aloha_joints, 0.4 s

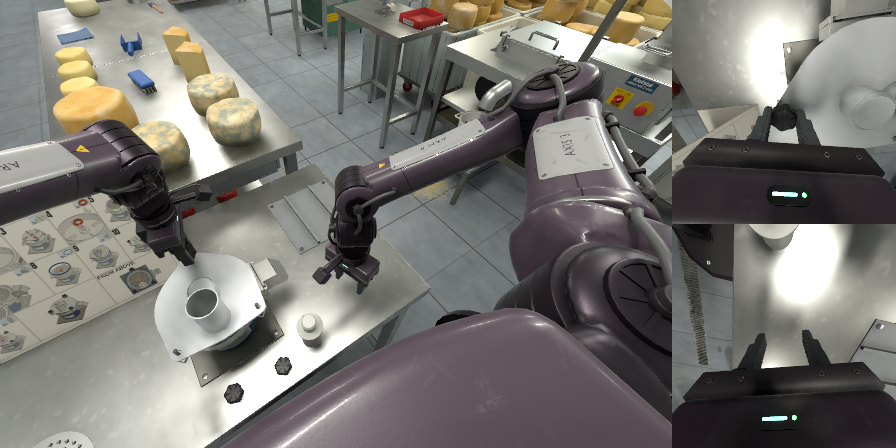R joints 93 57 -124 118 -61 -13 -140, 363 -244 82, 0 0 -100, 95 31 0, 52. L joints 106 3 -129 68 -59 28 -124, 573 41 180, 0 0 -100, -98 20 0, 33. Torso joints 786. Base. Camera 119 -43 709, 51 -34 -79, -55 -84 0
[1.845, 0.051, -2.243, 1.192, -1.035, 0.485, -2.162, 0.30, 1.628, 0.996, -2.165, 2.064, -1.065, -0.223, -2.450, 0.47, 0.786, 0.000, 0.000, 0.000]

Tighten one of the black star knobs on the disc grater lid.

[1.898, 0.020, -2.342, 1.222, -0.930, 0.552, -2.586, 0.43, 1.628, 0.994, -2.164, 2.063, -1.066, -0.222, -2.449, 0.47, 0.785, 0.000, 0.000, 0.000]
